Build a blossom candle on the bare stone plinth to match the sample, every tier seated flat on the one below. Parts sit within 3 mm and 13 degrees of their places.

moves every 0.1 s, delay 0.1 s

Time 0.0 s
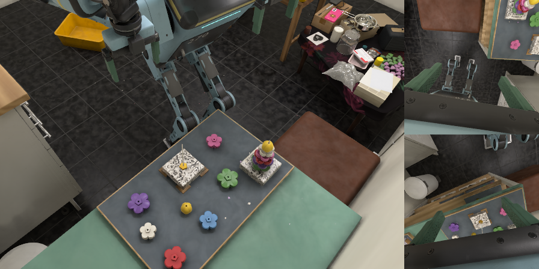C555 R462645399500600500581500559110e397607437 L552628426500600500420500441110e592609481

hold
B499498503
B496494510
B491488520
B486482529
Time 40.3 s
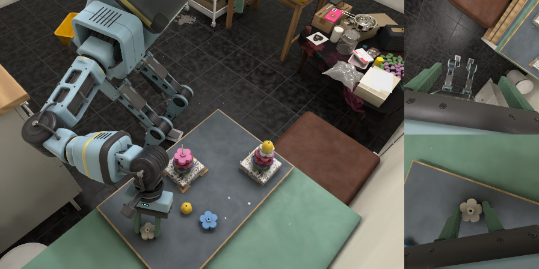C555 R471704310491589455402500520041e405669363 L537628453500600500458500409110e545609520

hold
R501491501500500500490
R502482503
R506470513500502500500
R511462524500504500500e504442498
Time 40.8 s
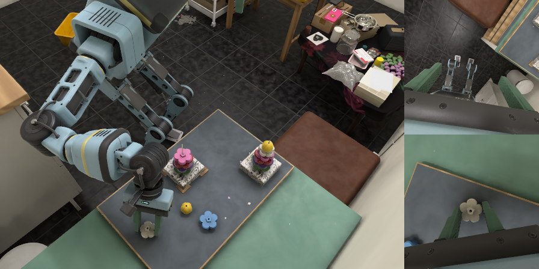C555 R472701311491589455402500520041e406666362 L537628453500600500458500409110e545609520

R514459533500506500500e506433502
R517462538501507500500e513441504
R518464539501507500500e517449506
R519464540501507500500
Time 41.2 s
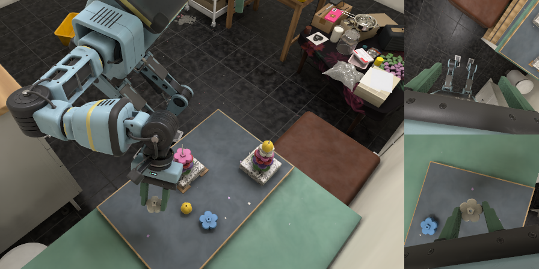C555 R477684323487589456404500528041e409642363 L537628453500600500458500409110e545609520

R519466542501507499500
R520468544501507499500
R520475544501507500500
R520483543501506500500
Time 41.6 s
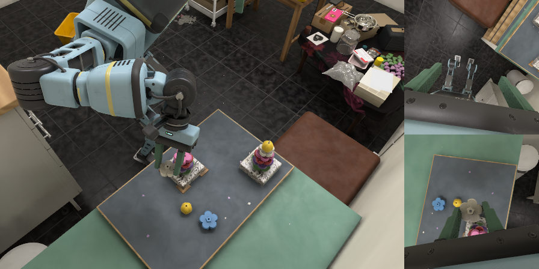C555 R485670341483589457407501537041e417623367 L537628453500600500458500409110e545609520

R516492534
R511498522
R505501510501501500500
hold
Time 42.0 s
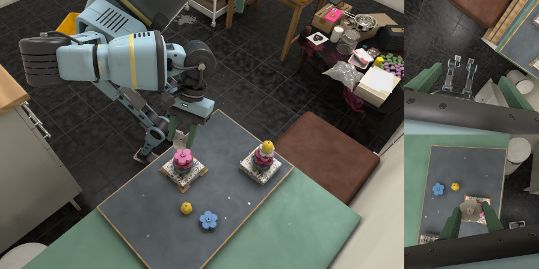C555 R491665355481589459409500542041e426613371 L537628453500600500458500409110e545609520

R500500500500500500500
hold
R500500500
R500503500
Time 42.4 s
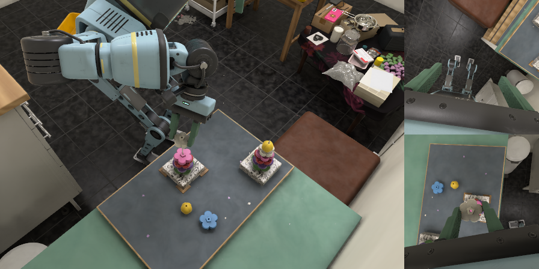C555 R492665356480589459410500543041e426612371 L537628453500600500458500409110e545609520

R500506500
R500509500
R500510500
R500511500
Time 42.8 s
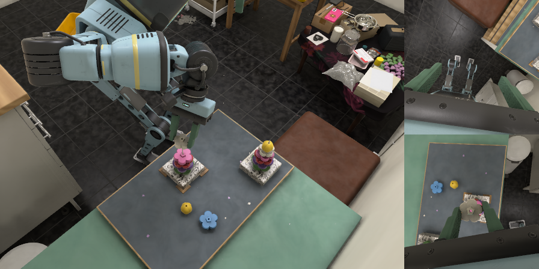C555 R492668356480589459410500543041e427613371 L537628453500600500458500409110e545609520

R500514500
R500523500
R500529500
R500523500
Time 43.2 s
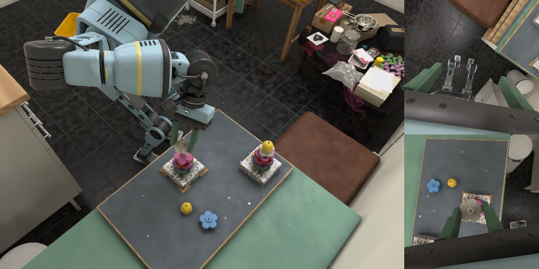C555 R492674356480589459410500543041e427615369 L537628453500600500458500409110e545609520

R500512500
R500505500
R500504500
hold
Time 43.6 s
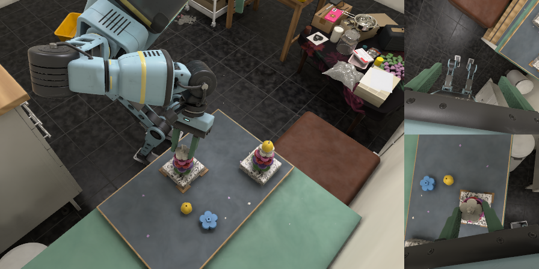C555 R492681356480589459410500543041e428617368 L537628453500600500458500409110e545609520

hold
R500501500500500500515
R500500500
R500499500
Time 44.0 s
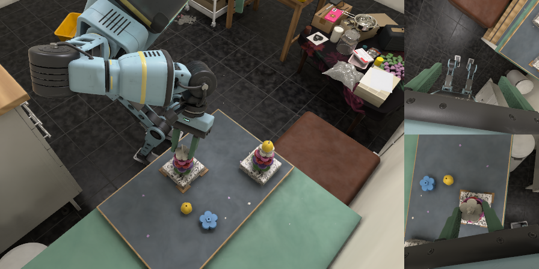C555 R492681356480589459410500543043e428617368 L537628453500600500458500409110e545609520

R500497500
R500491499
R501484497500501500500
R502480485500507500500
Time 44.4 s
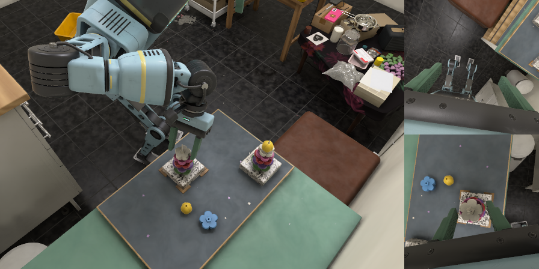C555 R492681356480589459410500543056e428617368 L537628453500600500458500409110e545609520

R503480471500514500500
R503490463500523500500
R503500461500530500500
R503509462500533500500
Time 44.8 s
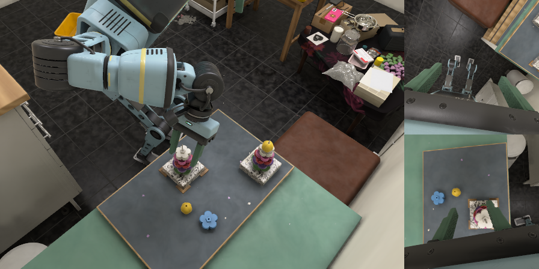C555 R493672346473589464420500560056e432614369 L537628453500600500458500409110e545609520

R504515464499533500488
R503524470499532500500
R502531477499532500500
R501537485500532500500
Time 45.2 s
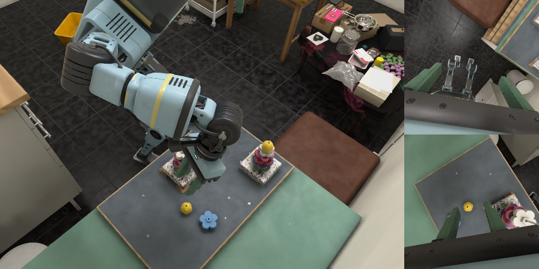C555 R495679331458589481458499591044e446618368 L537628453500600500458500409110e545609520

R501539493500529499500
R500532498499519499500
R500523500499508500500
R500511500500502500500
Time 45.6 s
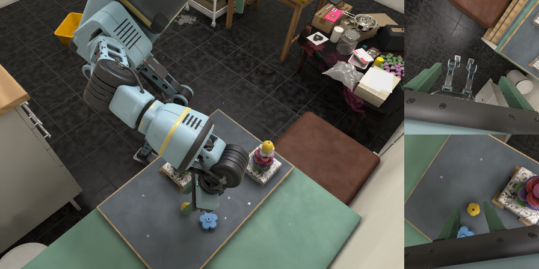C555 R495694327454589499498500600044e456627366 L537628453500600500458500409110e545609520

R500504500
R500500500
hold
R500501500
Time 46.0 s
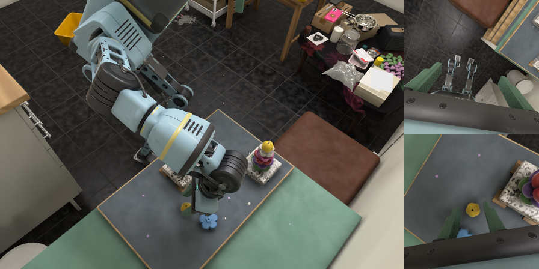C555 R495697327454589500499500600044e456629365 L537628453500600500458500409110e545609520

R500507500500502500500
R500513500500503500500
R500516500
R500515500500501500500
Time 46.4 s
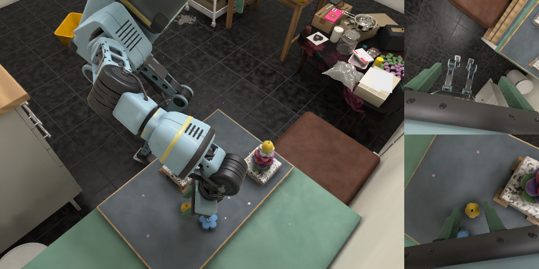C555 R495700327454589501502500600044e457630365 L537628453500600500458500409110e545609520

R500510500
R500504500500500500478
hold
hold
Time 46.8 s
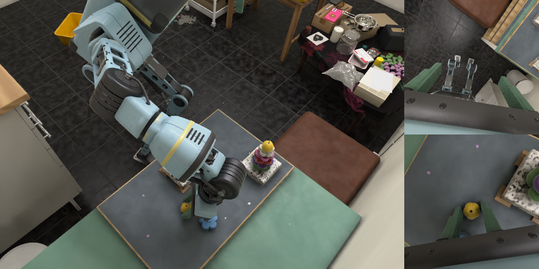C555 R495704327454589501502500600030e458632365 L537628453500600500458500409110e545609520

hold
R500493500
R500484501
R500473506500496500490
